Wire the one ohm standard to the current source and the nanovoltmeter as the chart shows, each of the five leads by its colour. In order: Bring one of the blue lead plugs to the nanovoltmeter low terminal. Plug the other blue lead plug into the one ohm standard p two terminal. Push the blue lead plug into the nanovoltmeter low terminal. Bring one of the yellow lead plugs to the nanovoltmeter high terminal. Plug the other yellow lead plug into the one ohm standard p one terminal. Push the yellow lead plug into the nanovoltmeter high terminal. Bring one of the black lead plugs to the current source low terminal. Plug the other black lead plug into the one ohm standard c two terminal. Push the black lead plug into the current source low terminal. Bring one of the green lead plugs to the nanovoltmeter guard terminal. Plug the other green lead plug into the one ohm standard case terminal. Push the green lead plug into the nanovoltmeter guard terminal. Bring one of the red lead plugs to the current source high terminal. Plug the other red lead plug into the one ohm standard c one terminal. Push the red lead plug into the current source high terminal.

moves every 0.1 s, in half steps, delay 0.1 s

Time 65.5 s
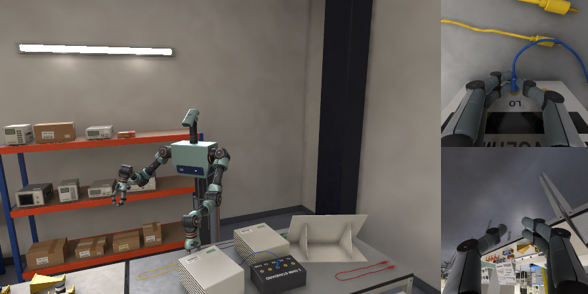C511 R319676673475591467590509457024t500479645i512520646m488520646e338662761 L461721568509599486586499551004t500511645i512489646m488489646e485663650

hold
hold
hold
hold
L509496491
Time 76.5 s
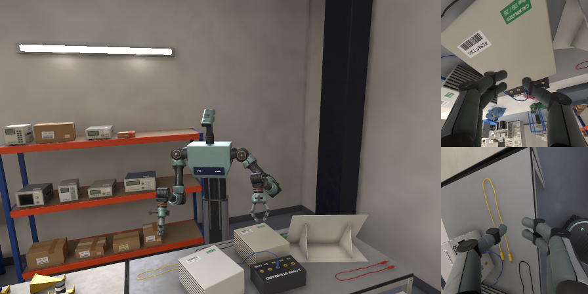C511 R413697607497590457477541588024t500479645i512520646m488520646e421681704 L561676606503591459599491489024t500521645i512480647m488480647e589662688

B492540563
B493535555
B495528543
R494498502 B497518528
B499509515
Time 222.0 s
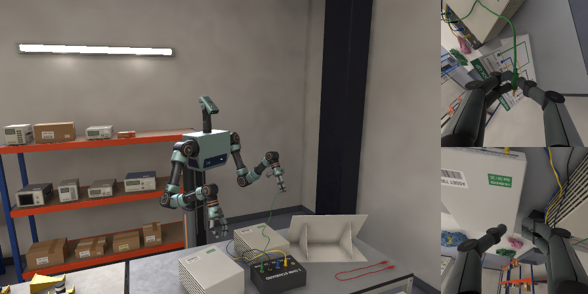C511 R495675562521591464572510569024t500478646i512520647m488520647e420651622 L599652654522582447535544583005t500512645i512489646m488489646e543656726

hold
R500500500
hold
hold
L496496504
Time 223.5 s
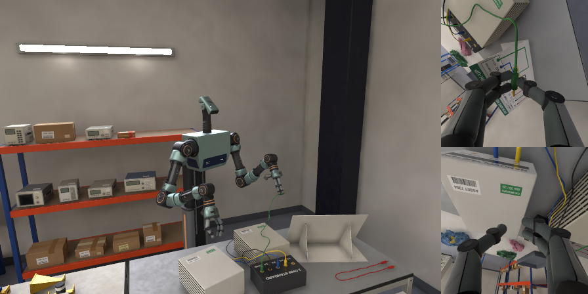C511 R488675561518591464571513569024t500478646i512520647m488520647e415650621 L595655652519582447534545582005t500512645i512489646m488489646e540658726

B489463465
B486456457
B484449450
B483444446
B481440441
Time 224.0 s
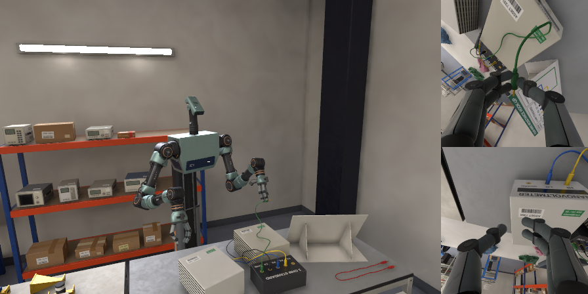C511 R442675548513592462581512557024t500478646i512520647m488520647e382650619 L561655621511582445546545576005t500512645i512489646m488489646e521658706

B479435437
B479435436
B478434435
B478434435
B478434436
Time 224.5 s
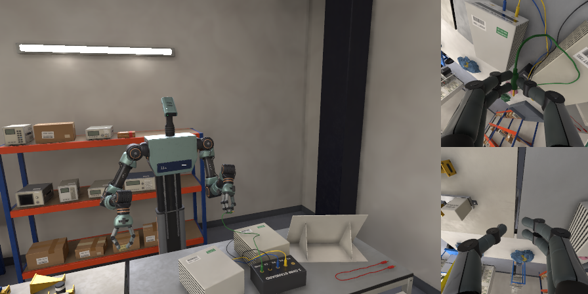C511 R370676543504592460592512537024t500478646i512520647m488520647e330650626 L503655586498583444563545563005t500512645i512489646m488489646e486658678

B480437438
B481441442
B484448449
B486454455
B488459460
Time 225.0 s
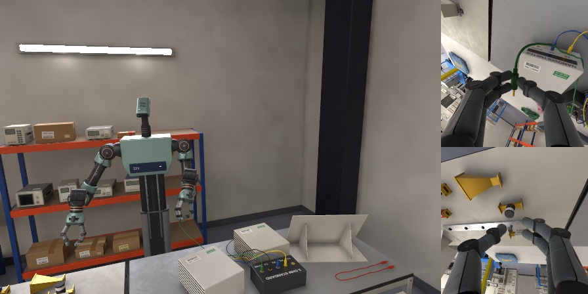C511 R305676553496592460598512516024t500478646i512520647m488520647e283650644 L444654567486583445575544548005t500512645i512489646m488489646e446658660

B490467468
B492475475
Lt500477487i500519491m500519491 B496485485
B498494494
L510502500500500502500
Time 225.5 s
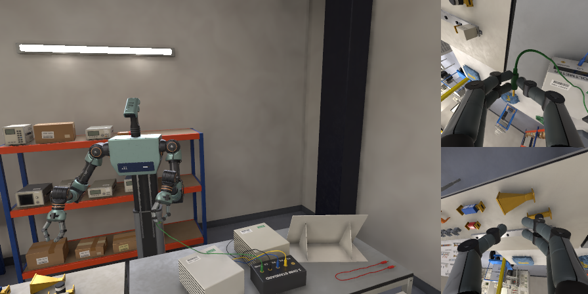C511 R277675563492592460599512507024t500478646i512520647m488520647e262650656 L417654563481582447580544541005t500512645i512489646m488489646e426658655

hold
hold
hold
hold
hold
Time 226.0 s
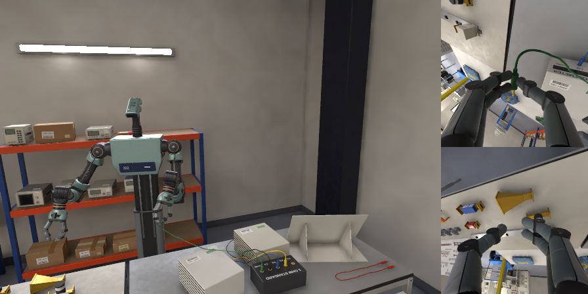C511 R279675562491592461599512507024t500478646i512520647m488520647e262650657 L419655563481582447579545541005t500512645i512489646m488489646e426658655

hold
hold
hold
hold
hold
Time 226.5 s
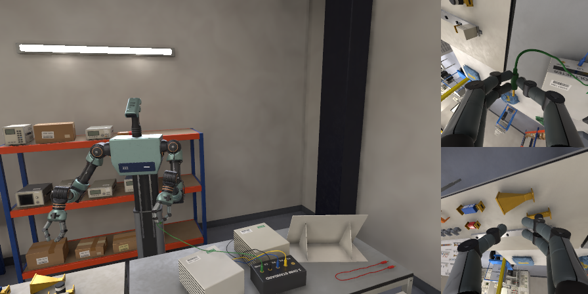C511 R279675562491592461599512507024t500478646i512520647m488520647e262650657 L419655563481582447579545541005t500511645i512489646m488489646e425658655

hold
L510520506508500498500
L524546511516498494500
L538572515522496490500
L546590519528496489500
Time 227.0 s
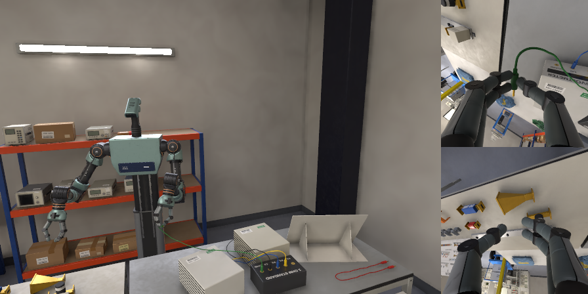C511 R279675562491592461599512507024t500478646i512520647m488520647e262650657 L422662564483587453580540545005t500511645i512489646m488489646e427658655

L548596521530498491500
L550598519530500491500
L552598517526500495500
L550598515524500497500
L538598517524500495500
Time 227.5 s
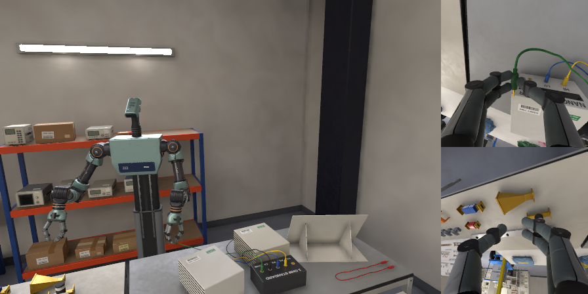C511 R279675562491592461599512507024t500478646i512520647m488520647e262650657 L435688569490597478582521554005t500511645i512489646m488489646e434657657

L526604519528498489500
L520602502524500487500
L520592482518500488500
L523570475510500492500
L523548477504500496500
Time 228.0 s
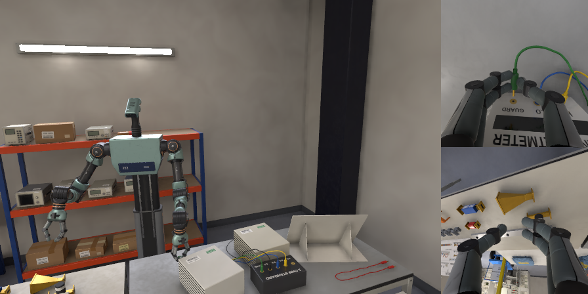C511 R279675562491592461599512507024t500478646i512520647m488520647e262650657 L442715569499600499582501557005t500511645i512489646m488489646e433655650

L516522486
hold
hold
hold
hold
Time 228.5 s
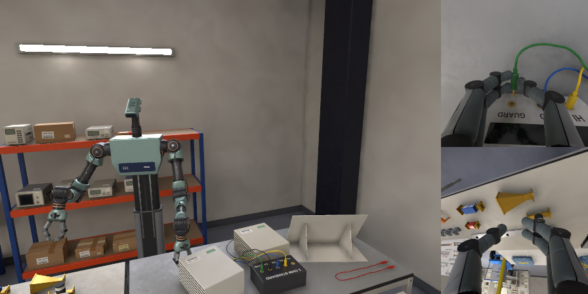C511 R279675563491591461599512507024t500478646i512520647m488520647e262650657 L445720566500600500583500557005t500511645i512489646m488489646e433653645

hold
L500500500
L500502498
hold
hold
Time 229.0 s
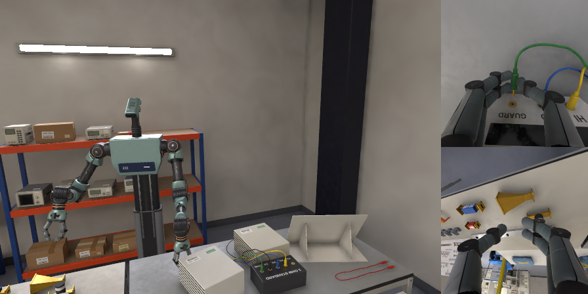C511 R279675562491592461599512507024t500478646i512520647m488520647e262650657 L445720566500600500582500557005t500511645i512489646m488489646e433652645

hold
L504498494
L508498488
L508496486
L508498490
L506498492
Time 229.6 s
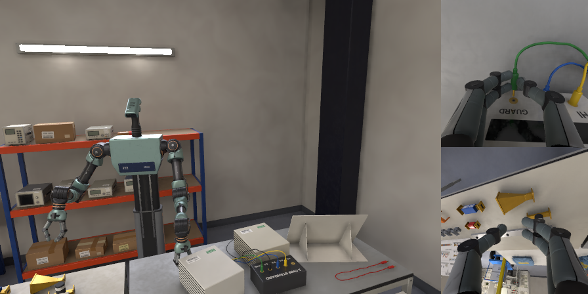C511 R279675562491592461599512507024t500478646i512520647m488520647e262650657 L446720563500600500582500557005t500511645i512489646m488489646e434651642

L506498496
L504498496
L506498494
L506498494
L506498494
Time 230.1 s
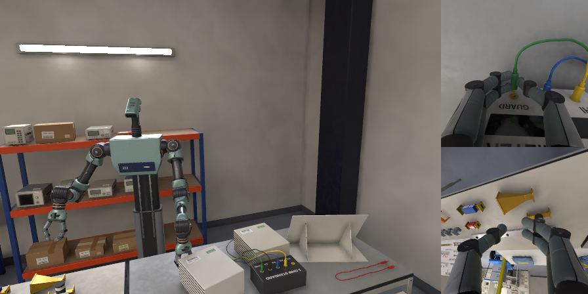C511 R279675562491592461599512507024t500478646i512520647m488520647e262650657 L448720561500600500582500557005t500511645i512489646m488489646e435649639

hold
hold
hold
hold
hold
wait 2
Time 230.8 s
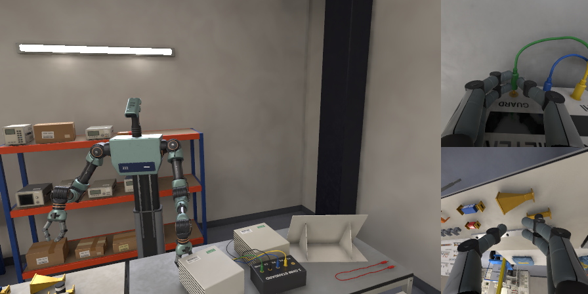C511 R279675562491592461599512507024t500478646i512520647m488520647e262650657 L448720560500600500582500557005t500511645i512489646m488489646e435648638

L502498500
L504500498
L506500494
L508498492496500498500
hold
hold
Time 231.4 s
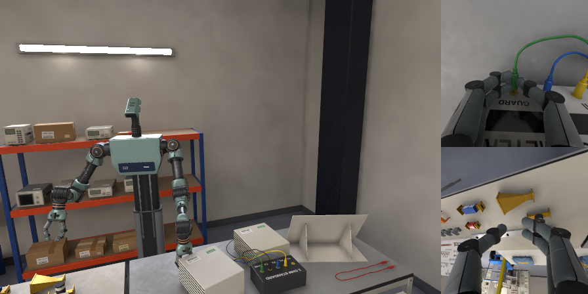C511 R279675563491592461599512507024t500478646i512520647m488520647e262650657 L449721559501600499582500557005t500511645i512489646m488489646e435648637

L504498498
hold
L502498500t500482491i500515493m500514493
Lt500494497i500505498m500505498
L500498502t500501500i500499500m500499500
Lt500502500i500498500m500498500
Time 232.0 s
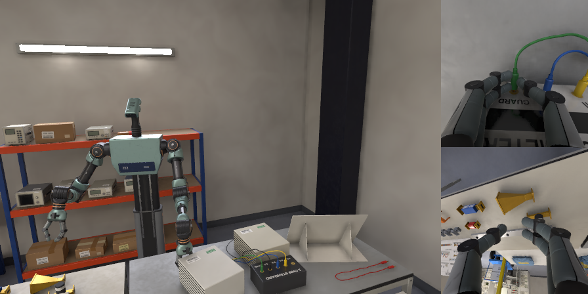C511 R279675562491592461599512507024t500478646i512520647m488520647e262650657 L449721559501600499582500557007t500513645i512489646m488488646e435648637

Lt500503500i500497500m500497500
L500498504t500503500i500496500m500496500
Lt500505500i500495500m500495500
hold
L498498504500502500500
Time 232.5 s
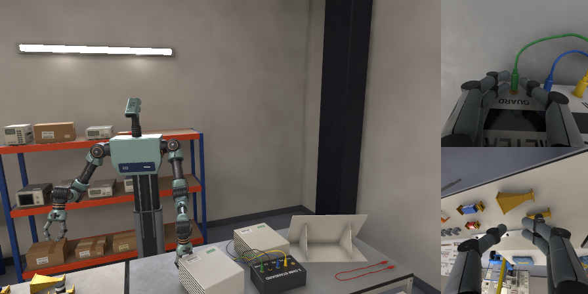C511 R279675562491592461599512507024t500478646i512520647m488520647e262650657 L449721559501600498582500557017t500518645i512483646m488483646e435648638

L496498506494504496500
L496500508486508490500
L496500512482508488500
L496500512484508488500
L498500508490506492500
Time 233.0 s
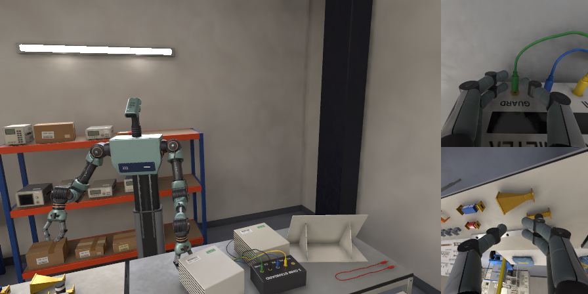C511 R279675562491592461599512507024t500478646i512520647m488520647e262650657 L448721560507599489585499552021t500520645i512482646m488482646e433652644

hold
hold
hold
hold
hold
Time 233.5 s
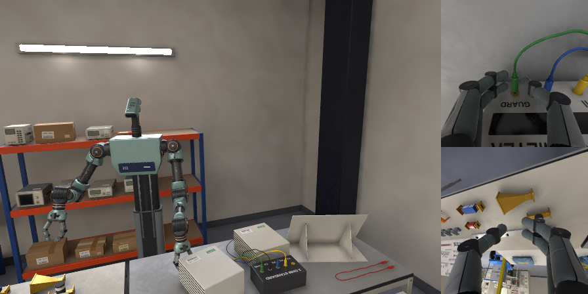C511 R279675562491592461599512507024t500478646i512520647m488520647e262650657 L448721560510599486586499550021t500520645i512482646m488482646e432654647

Lt500495500i500504500m500504500
hold
hold
Lt500495500i500504500m500504500
Lt500495500i500504500
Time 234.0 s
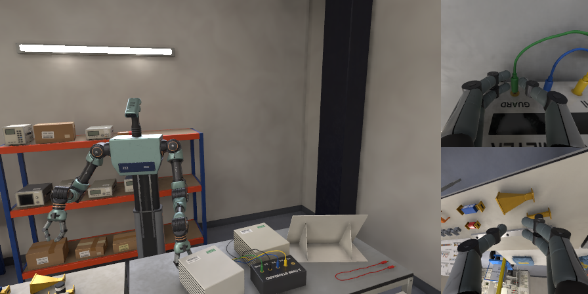C511 R279675562491592461599512507024t500478646i512520647m488520647e262650657 L448721561510599486586499550012t500515645i512485646m488485646e432654648

Lt500501500i500504500m500504500
Lt500502500i500504501m500504501
Lt500498499i500501500m500499500
Lt500486495i500506497m500505497
Lt500477489i500513493m500512494
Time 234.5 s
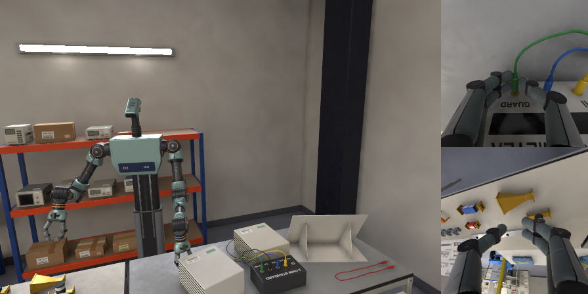C511 R279675562491592461599512507024t500478646i512520647m488520647e262650657 L448721561510599486586499550009t500514646i512489647m488488647e432654647

L500498502t500473485i500519490m500518491
Lt500475486m500518492
L500498498
L504498492
L508498488
L510498484498500500500
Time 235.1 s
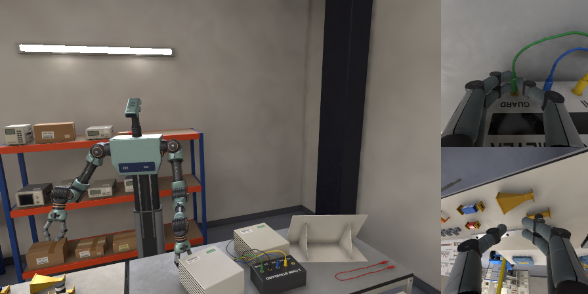C511 R279675563491591461599512507024t500478646i512520647m488520647e262650657 L448721561510599487586499551004t500510644i512489646m488489645e432654647

L514496478
L517496474
L517494474
hold
hold
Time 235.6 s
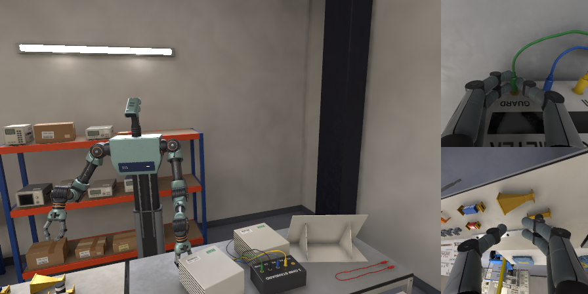C511 R278675563492591460599512507024t500478646i512520647m488520647e262650657 L449721560509599487586499551004t500510644i512489646m488489645e433652644

L512498482
L510496484
L508496488
L504498494
L500498500
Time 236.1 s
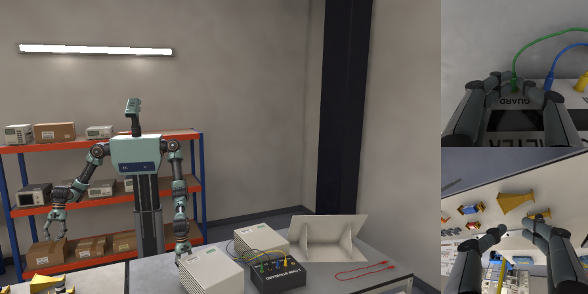C511 R278675563492591460599512507024t500478646i512520647m488520647e262650656 L449721559509599487586499551004t500510644i512489646m488489646e433652644

L498498506
L496498508
hold
hold
Lt500477487
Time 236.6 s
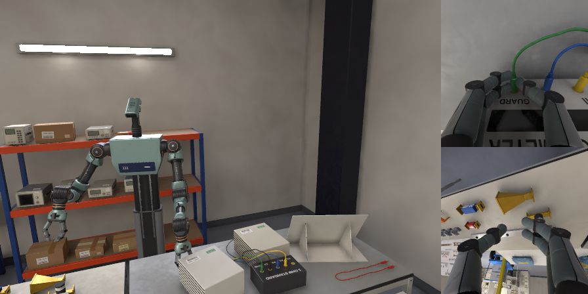C511 R279675562491592461599512507024t500478646i512520647m488520647e262650657 L449721559510598486586499551004t500510645i512489646m488489646e432654647

Lt500484492i500512495m500511495
Lt500499498i500500499m500500499
Lt500509501i500492501m500492501
Lt500511501i500491501m500491501
Lt500511501i500491501m500491501
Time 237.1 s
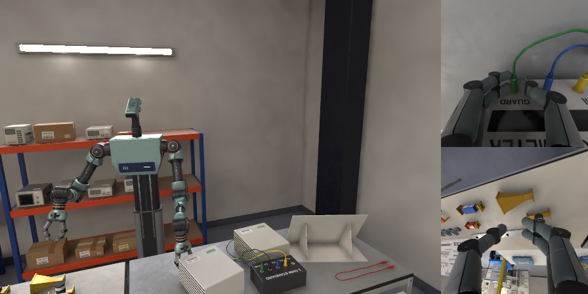C511 R279675562491592461599512507024t500478646i512520647m488520647e262650657 L449721560510599486586499551012t500515645i512486646m488486646e432654647

Lt500505500i500496500m500496500
Lt500501500
Lt500499500
hold
hold
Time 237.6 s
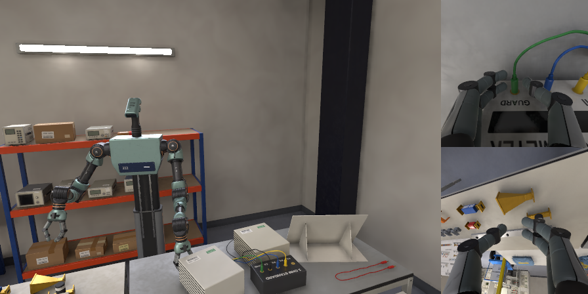C511 R279675562491592461599512507024t500478646i512520647m488520647e262650657 L448721560510599486586499551024t500522645i512480647m488480646e432654647

L500492504
L498482506
L494456512
L492432518
L490418520
L490412520498500500500
